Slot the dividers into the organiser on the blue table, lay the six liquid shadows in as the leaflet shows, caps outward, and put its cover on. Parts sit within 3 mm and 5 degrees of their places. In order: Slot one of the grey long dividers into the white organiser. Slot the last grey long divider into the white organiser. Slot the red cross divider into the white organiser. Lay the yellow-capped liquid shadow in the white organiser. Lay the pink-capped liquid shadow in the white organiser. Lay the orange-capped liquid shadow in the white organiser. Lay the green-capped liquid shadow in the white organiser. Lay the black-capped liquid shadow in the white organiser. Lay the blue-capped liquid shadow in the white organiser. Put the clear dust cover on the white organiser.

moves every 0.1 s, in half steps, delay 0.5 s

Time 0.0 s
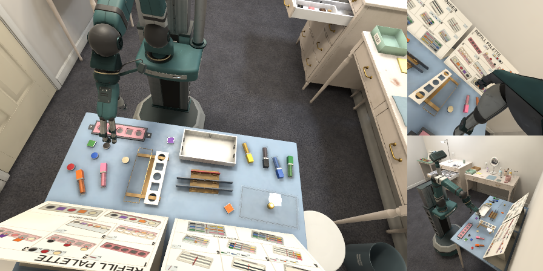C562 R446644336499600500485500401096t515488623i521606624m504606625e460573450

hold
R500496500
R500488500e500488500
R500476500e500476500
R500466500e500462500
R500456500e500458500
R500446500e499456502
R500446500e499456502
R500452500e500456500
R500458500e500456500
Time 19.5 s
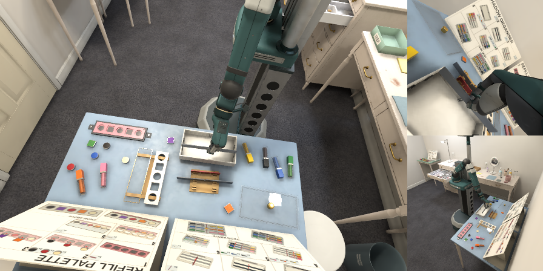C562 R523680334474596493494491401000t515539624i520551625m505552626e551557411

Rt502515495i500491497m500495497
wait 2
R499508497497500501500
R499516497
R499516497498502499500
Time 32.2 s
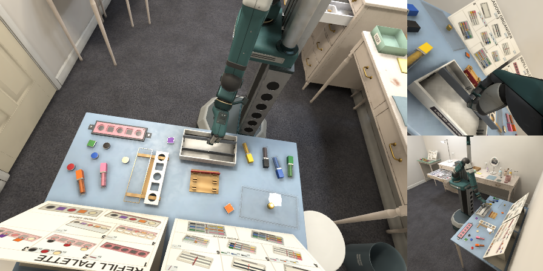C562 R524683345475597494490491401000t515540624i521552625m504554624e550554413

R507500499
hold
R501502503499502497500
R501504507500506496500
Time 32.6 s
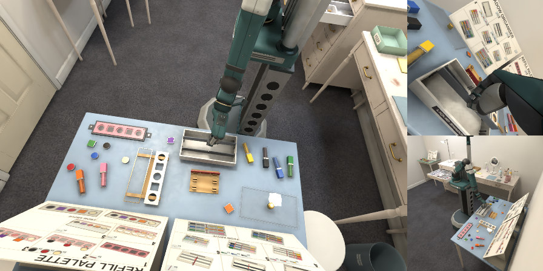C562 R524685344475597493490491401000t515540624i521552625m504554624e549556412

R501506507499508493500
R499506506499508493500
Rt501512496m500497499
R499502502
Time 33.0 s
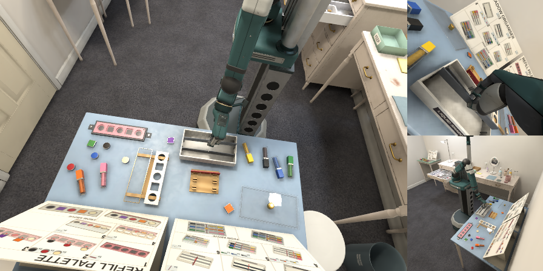C562 R524685344475597493491491401000t515540624i521552625m504554624e550557412

hold
hold
hold
hold
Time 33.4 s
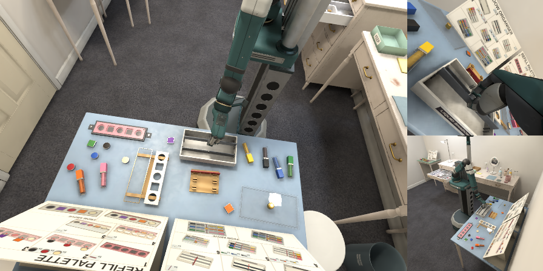C562 R525687345479598494485491402000t515540624i521552625m504554624e549557411

hold
R499500502
hold
R499500502
R499502502498502499500
R499504502
R500506500
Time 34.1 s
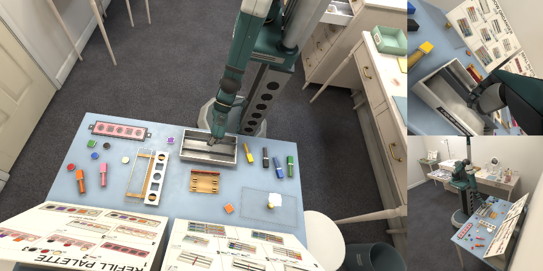C562 R525687345479598494485491402000t515540624i521552625m504554625e549557411

R500508500
R502508501
hold
R500502500
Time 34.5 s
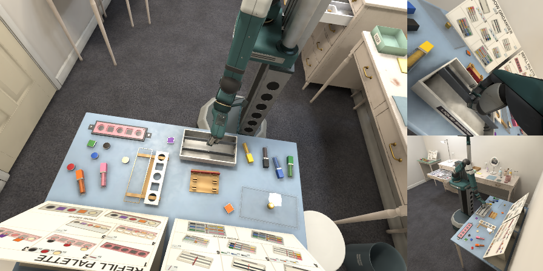C562 R524687346479598494485490402000t515540624i521552625m504554625e549557411

R500500500
hold
hold
R500502500
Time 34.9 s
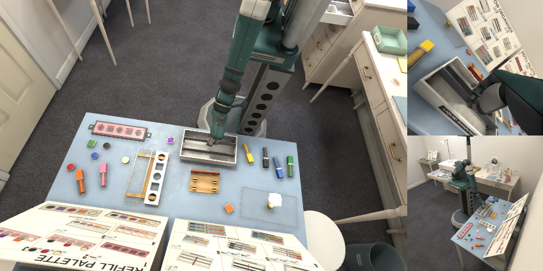C562 R524689346480598493484490402000t515540624i521552625m504554625e549558410

R499504497501502498500
R499508497
R500510500
R500512500
R500514500
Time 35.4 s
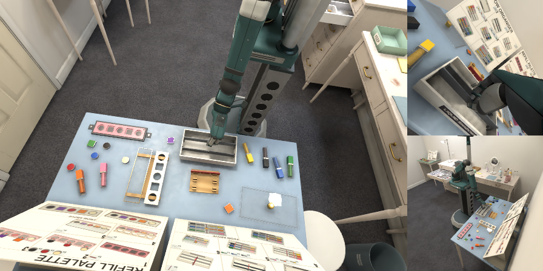C562 R524689346480598493484490402000t515540624i521552625m504554625e549559410

R500514500
R500512500t501509497i500494498m500498499
R500508500t500503499i500498499m500499500
Rt500499500i500501500m500501500
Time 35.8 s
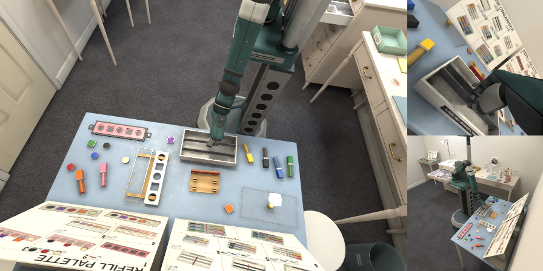C562 R524690345481598494484491402000t515540624i521552625m504554625e548560410

Rt500497500i500503500m500503500
Rt500496500i500504500m500505500
hold
Ri500503500
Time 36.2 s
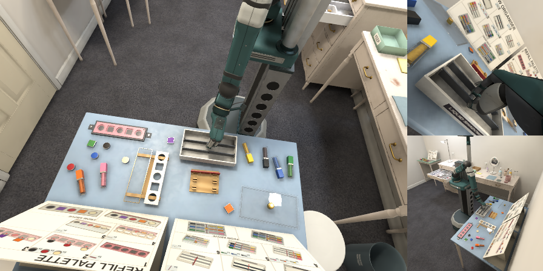C562 R524693346480598494484490402000t515539624i521553625m504554625e548562408

Ri500503500m500501500
Rt501499500
hold
hold
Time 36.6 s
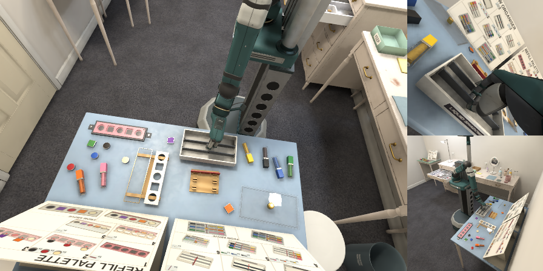C562 R524694345481598494484490402006t514536624i521556625m504558625e548562408

R500474500
R496450500t500498500i500502500m500502500
R472438493500500504500
R445448484502500510500
R420466473503498513500
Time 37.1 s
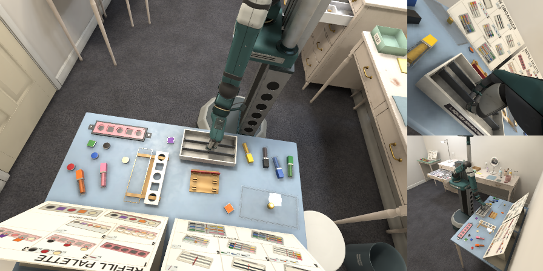C562 R524694345480598494484490402010t515534624i521559625m504560625e548562408

R406482469504498515500
R402490469505498516500
R399492469505498516500
R398492471505496516500
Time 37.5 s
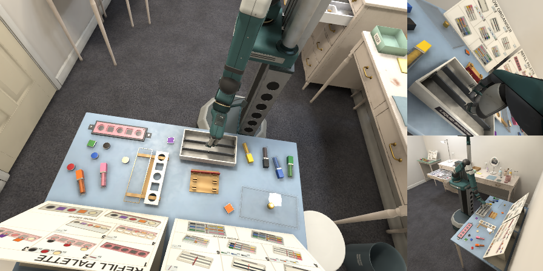C562 R524687345480598494484490402012t515533624i521560625m504561625e548557412

R397492469505496516500
R397490469505496516500
R399492469505496516500
R401492470505494516500
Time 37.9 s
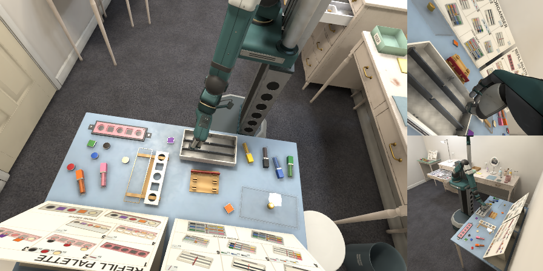C562 R507681340471596496485491401014t515532624i521561625m504562625e543558413

R405492470505494516500
R412494474504494515500
R424494478504496513500
R439496483504496511500
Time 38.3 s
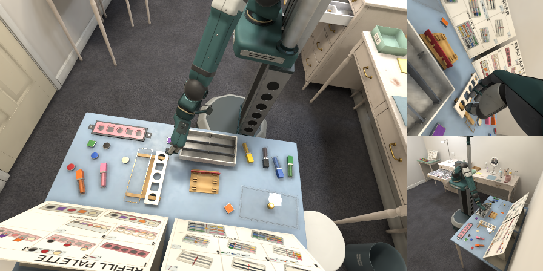C562 R483679333460592499489495401014t515532624i521561625m504562625e535565412

R455496487503496508500
R477498493
hold
hold
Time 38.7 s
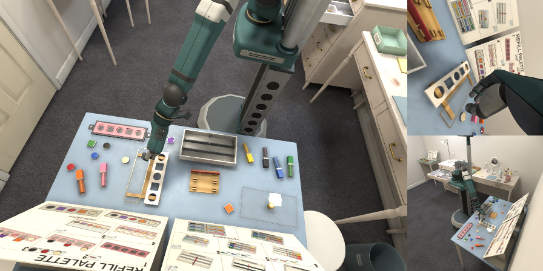C562 R463677327451587501494498400014t515532624i521561625m504562625e528575411

hold
B497500500
B489500499
B477500498
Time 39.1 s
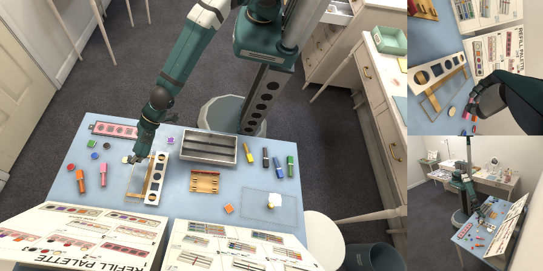C562 R454677324446584502496500400014t515532624i521561625m504562625e525581410

B465500497
B454500496
B444500495
B437500494
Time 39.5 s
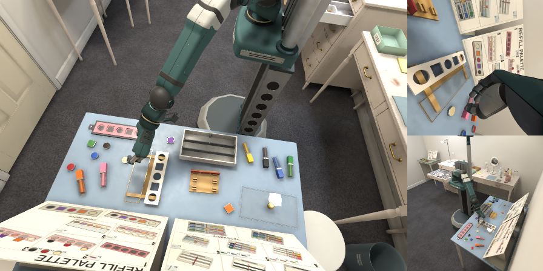C562 R454677324446584502496500400014t515532624i521561625m504562625e525581410

B433500494
B431501493
B432501493
B435500495
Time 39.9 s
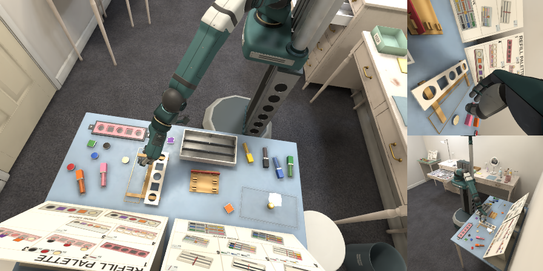C562 R463677323446584502496500400014t515532624i521561625m504562625e537581408

B440500497
B447500496
B457500495
B468500497
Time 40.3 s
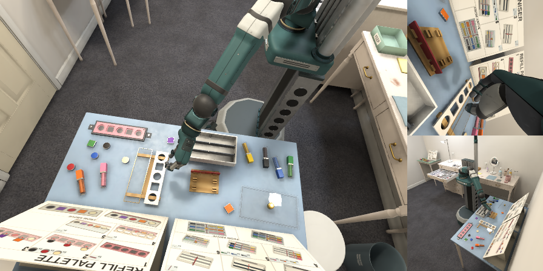C562 R489677319446584503494500400014t515532624i521561625m504562625e562581403

B480500498
hold
hold
hold
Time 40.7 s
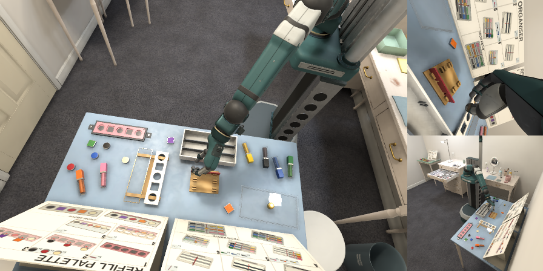C562 R511676315446584504492500400014t515532624i521561625m504562625e586581399

hold
hold
hold
hold
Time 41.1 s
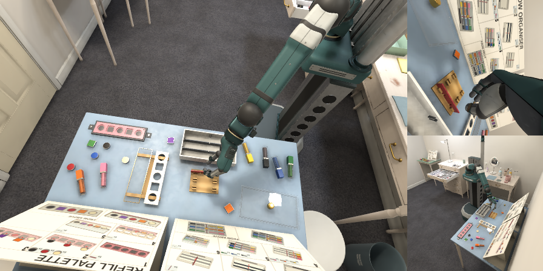C562 R520676314446584505492500400014t515532624i521561625m504562625e594581397

R503500499
R505500498
hold
hold
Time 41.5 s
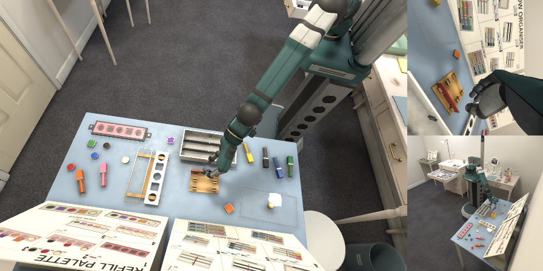C562 R519676314446584505492500400014t515532624i521561625m504562625e594581397

hold
hold
hold
R499524502
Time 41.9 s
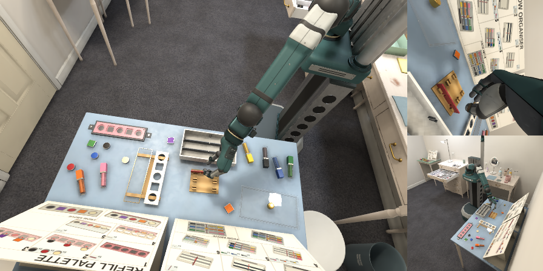C562 R520677314446584504492500400014t515532624i521561625m504562625e594581397

R496550503
R496568503
R497568501
R500554500
R500542500
R500522500
